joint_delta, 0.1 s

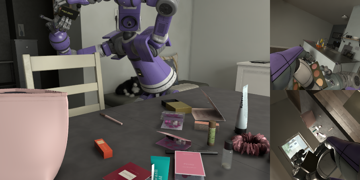R joints 103 37 -31 103 -58 53 -49, 523 -13 407, -12 79 60, 30 61 -74, 53, tips 15 12 124, 20 81 125, 4 81 125, -12 81 121. L joints 5 133 66 110 114 -26 73, 510 -7 424, 5 -82 -57, -96 13 -27, 93, tips 15 8 124, 20 -98 127, 4 -102 125, -13 -103 122. Torso joints 242. Camera 963 1039 268, -63 -74 -22, -76 65 0

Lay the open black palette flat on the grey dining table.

R500500500500500500500485t500513499i500492499m500496500r500498500 L501501500500500500501499t500499500i500495498m500502500r500502500
